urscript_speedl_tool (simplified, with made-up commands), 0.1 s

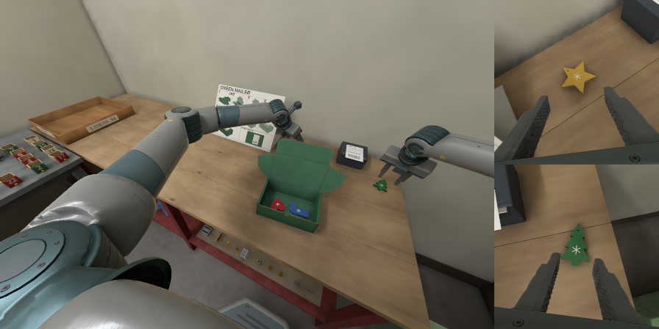R 585 506 457, 31 91 29, 67 1 -74, 47. L 243 483 697, 50 77 39, 60 1 -80, 77. Base. Head 26 43. Camera 593, 0 69 73, 100 0 0

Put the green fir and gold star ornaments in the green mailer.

right: speedl(in_tool([0.002, 0.002, 0.006, 0.00, 0.00, 0.00]), a=5)
right: rq_move(162)
left: speedl(in_tool([0.007, 0.009, 0.050, 0.07, -0.03, -0.16]), a=5)
left: rq_move(102)
set_base([0.000, 0.000, 0.00])
set_head([0.00, 0.00])
